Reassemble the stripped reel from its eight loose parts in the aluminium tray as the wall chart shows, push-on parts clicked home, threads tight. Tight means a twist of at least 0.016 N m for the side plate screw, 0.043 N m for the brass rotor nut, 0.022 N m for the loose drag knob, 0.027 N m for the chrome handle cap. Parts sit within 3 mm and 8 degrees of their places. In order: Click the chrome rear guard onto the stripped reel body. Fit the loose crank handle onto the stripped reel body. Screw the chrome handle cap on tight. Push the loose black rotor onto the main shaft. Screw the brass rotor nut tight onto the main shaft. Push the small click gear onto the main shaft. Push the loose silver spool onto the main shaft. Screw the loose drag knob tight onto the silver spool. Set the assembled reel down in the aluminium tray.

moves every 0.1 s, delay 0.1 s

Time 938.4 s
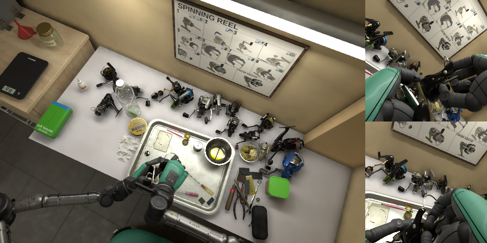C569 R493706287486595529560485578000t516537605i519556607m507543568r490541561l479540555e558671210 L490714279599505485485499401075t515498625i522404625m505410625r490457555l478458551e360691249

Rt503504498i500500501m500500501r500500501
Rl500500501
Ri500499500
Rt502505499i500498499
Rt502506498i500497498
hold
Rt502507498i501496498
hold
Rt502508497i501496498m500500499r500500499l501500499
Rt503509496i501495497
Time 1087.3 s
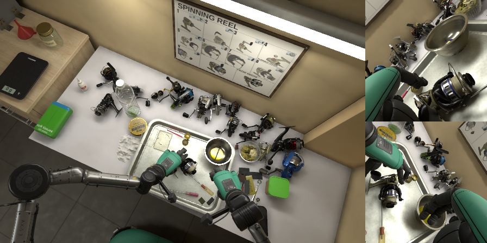C569 R536708271500600500474500597040t515519624i524574625m506575626r490540566l478539559e579658172 L497746296510598515434518427096t515512623i523399626m507394625r490460566l479460559e400664268

L501510502
L501509502
L500509501
hold
hold
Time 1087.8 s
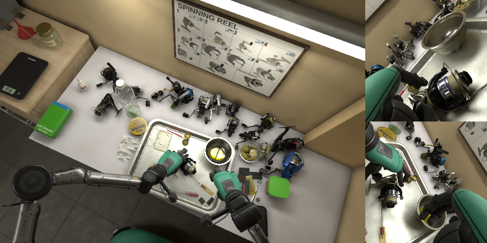C569 R536707270500600500474500597040t515519624i524574625m506575626r490540566l478539559e579658172 L497748296510598515434518427096t516513622i523399626m507394625r490460566l479460559e401665268

hold
Lt499498501
hold
L500508502t499497500
hold
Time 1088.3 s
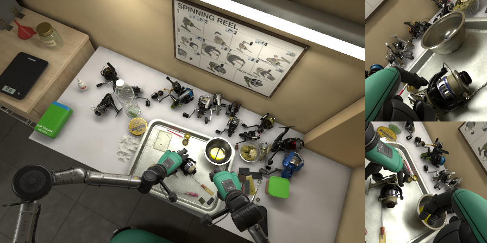C569 R536707270500600500474500597040t515519624i524574625m506575626r490540566l478539559e579658172 L497748296510598514434517427096t515514622i523399626m507394625r490460566l479460559e401665268

Lt500497500
Lt500498500i501496499
Lt501497501i501495499
hold
Lt501499501i500498500
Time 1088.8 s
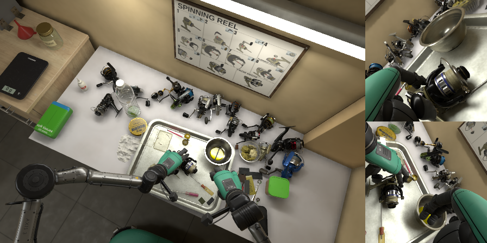C569 R536708271500600500474500597040t515519624i524574625m506575626r490540566l478539559e579658172 L497750297510598515434518427096t515509623i524395624m507394625r490460566l479460559e401666269

L500500500t500503500
Lt500504500
hold
Lt500502500
hold
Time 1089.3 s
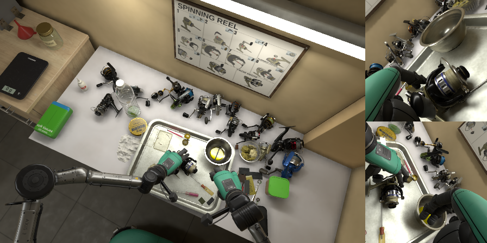C569 R536708271500600500474500597040t515519624i524574625m506575626r490540566l478539559e579658172 L497750297510598515434518427096t515512623i524395625m507394625r490460566l479460559e401666269

hold
L500496499
L499492498
L499488498
L498489499
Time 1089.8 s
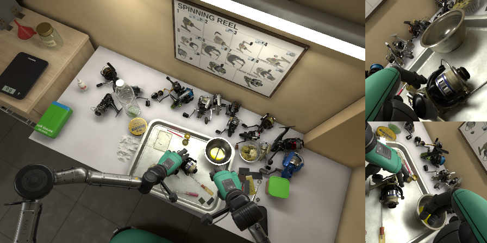C569 R536708271500600500474500597040t515519624i524574625m506575626r490540566l478539559e579658172 L497748297510598515435518427096t515513623i524395625m507394625r490460566l479460559e400665269

L498492500497501497500
L497497502494502494500e489498499
L497500503492502492500
L497501504492502492500
L497501502492502492500
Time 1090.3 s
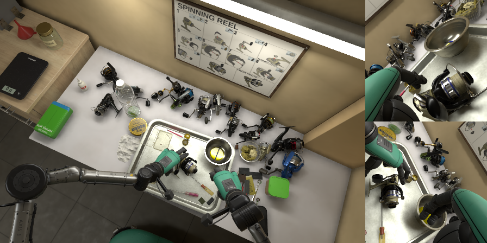C569 R536708271500600500474500597040t515519624i524574625m506575626r490540566l478539559e579658172 L497745297518598507434517427096t515513623i524395625m507394625r490460566l479460559e395665268

L497501503492502492500
L499502502
L500505501
L502507499499500499500
L502507499
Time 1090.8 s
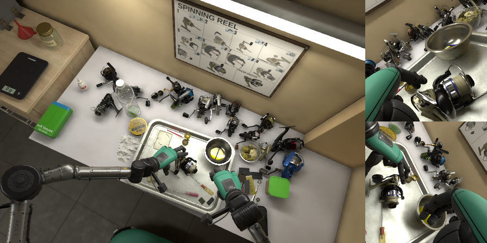C569 R536708271500600500474500597040t515519624i524574625m506575626r490540566l478539559e579658172 L496747297526597498434517426096t515513623i524395625m507394625r490460566l479460559e392667268

L502506500
L502506500
hold
hold
L500500500
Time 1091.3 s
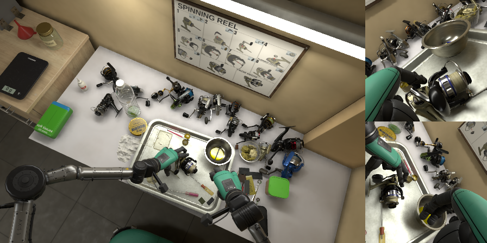C569 R536708271500600500474500597040t515519624i524574625m506575626r490540566l478539559e579658172 L497750297527596498435516426096t515513623i524395625m507394625r490460566l479460559e393669268

hold
hold
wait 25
L500499499501498501500
L501499499501496501500
L502500498501494501500
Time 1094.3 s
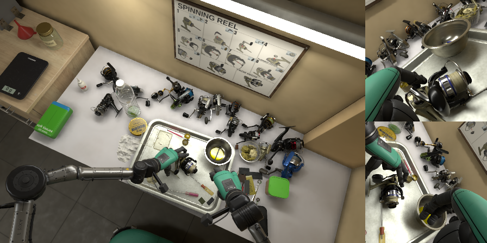C569 R536708271500600500474500597040t515519624i524574625m506575626r490540566l478539559e579658172 L497750297526597499436517425096t515513623i524395625m507394625r490460566l479460559e394670268

L501500499501494502500
L501500499
hold
hold
Lt500491502i500503501m500502500
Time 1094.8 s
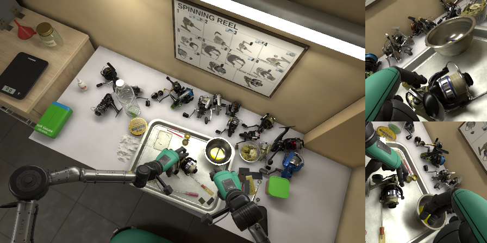C569 R536708271500600500474500597040t515519624i524574625m506575626r490540566l478539559e579658172 L498750297524597502440516422096t515513623i524395625m507394625r490460566l479460559e395671268

Lt500489502i500506501m500505500
Li500505501
Lt500494500m499500500
Lt500494501i500497499m500502500
Lt500478502i500504501m500510501r500499498l500500498
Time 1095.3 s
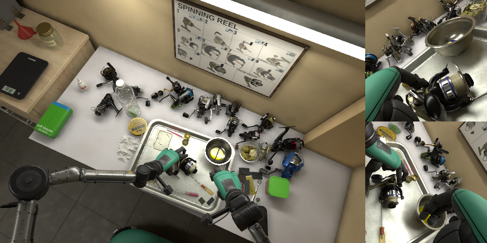C569 R536708271500600500474500597040t515519624i524574625m506575626r490540566l478539559e579658172 L498750297524597502440516422089t515504624i523402627m506397625r490460566l479460559e395671268

Lt501463499i499513502m500519500r500500497
Lt502458497i499516502m500520499l500500497
Li499517502m499521499r500500497
Li499516502m499520499r500500497l501499498
Lr500500497l501499498
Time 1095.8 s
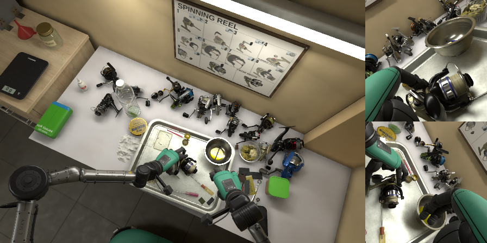C569 R536708271500600500474500597040t515519624i524574625m506575626r490540566l478539559e579658172 L498750297525597502440517422085t515502625i523403627m506400625r490460561l479460556e395671268

Lt503458496r500500497l500499498
hold
Lr500499497l500500498
hold
Ll500499498
hold
Lr499499499l500499498
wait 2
L500497500r500498499
L500493500
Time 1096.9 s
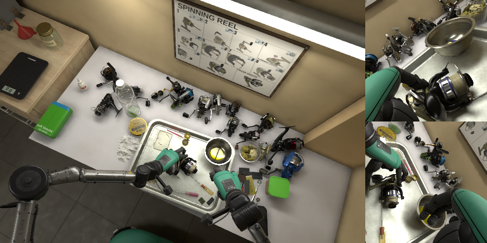C569 R536708271500600500474500597040t515519624i524574625m506575626r490540566l478539559e579658172 L498750297525597502440517422085t515501625i523403627m506400625r490458556l478458551e395670268

L500489500e500490500
L500487500
L500487499
L500489499
L500492500
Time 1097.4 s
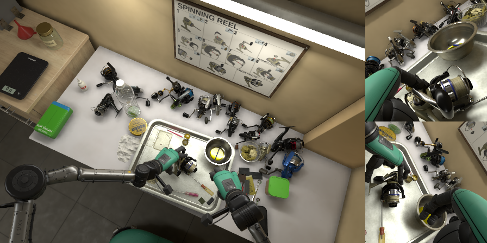C569 R536708271500600500474500597040t515519624i524574625m506575626r490540566l478539559e579658172 L498745297524597501440516422084t515501625i523404627m505400625r490457556l478458551e394667268

hold
hold
hold
R500491499 L500491500
R500483499 L499484500500500498500
R500478500 L496480499498500493500
